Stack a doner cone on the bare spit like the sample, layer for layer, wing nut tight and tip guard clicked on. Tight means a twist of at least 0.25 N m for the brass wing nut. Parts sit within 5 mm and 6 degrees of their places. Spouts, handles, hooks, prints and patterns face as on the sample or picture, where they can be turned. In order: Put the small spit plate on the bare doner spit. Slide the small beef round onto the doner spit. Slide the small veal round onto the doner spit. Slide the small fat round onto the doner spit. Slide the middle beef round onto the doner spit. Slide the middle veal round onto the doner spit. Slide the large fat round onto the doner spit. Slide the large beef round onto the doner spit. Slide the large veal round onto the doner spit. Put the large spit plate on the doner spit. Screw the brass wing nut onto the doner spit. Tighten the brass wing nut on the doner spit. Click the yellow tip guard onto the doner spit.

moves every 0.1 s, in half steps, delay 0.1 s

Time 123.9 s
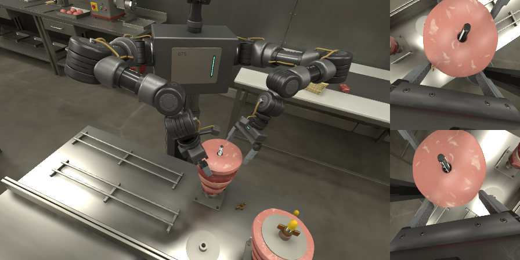C541 R521648375538591517538502408107e437566386 L552648388463591484461501592107e631574429

R517518513 L482516497498500508503
R517504511 L482502495
hold
R514496507 L488494497
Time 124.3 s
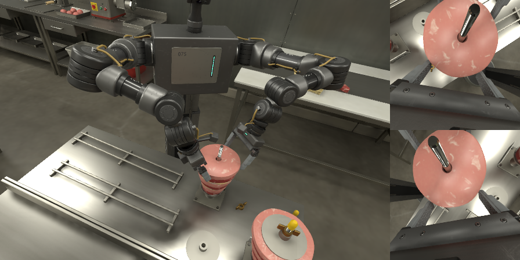C541 R521654375538591517538502408107e438570385 L552654388462591483461501592110e631579428

R508496504 L492494500
R500496502 L500494504
R492496498 L508494506
R490496497500500496503 L508496506
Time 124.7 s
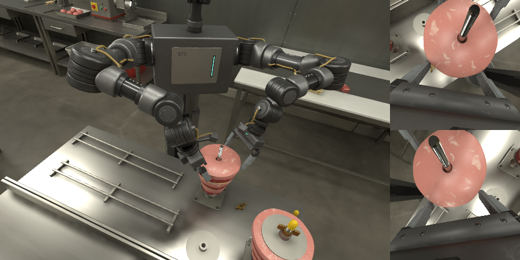C541 R521654375539590518539501408106e437570385 L552654388461590483461501592110e632579429

hold
L502500502
hold
hold
